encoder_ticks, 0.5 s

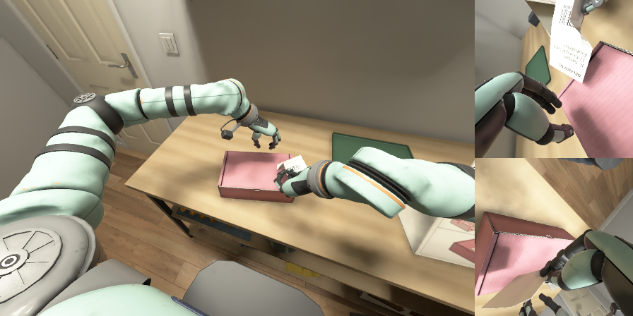R joints 81 49 -62 137 -144 80 104, 396 3 177, 83 23 -50, -52 63 -57, 0, tips 9 40 103, 18 38 104, 3 48 104. L joints 81 62 -67 107 109 -57 -2, 504 90 146, 15 -1 -99, -24 97 -4, 26, tips 13 -20 105, 18 -58 105, 4 -59 105. Torso joints 240. Base. Head 21 42. Camera 138 30 512, 60 26 -76, 35 -93 -5
2972,2602,1344,3602,414,2960,3228,0,9,40,103,18,38,104,3,48,104,2974,2755,1286,3265,3293,1394,2020,26,13,-20,105,18,-58,105,4,-59,105,240,0,0,2048,2284,2529

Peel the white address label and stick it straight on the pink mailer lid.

2811,2586,1439,3603,357,2848,3353,0,17,54,96,16,29,100,3,45,102,2974,2754,1286,3264,3293,1393,2019,27,13,-19,104,18,-58,105,4,-59,105,240,0,0,2048,2284,2529
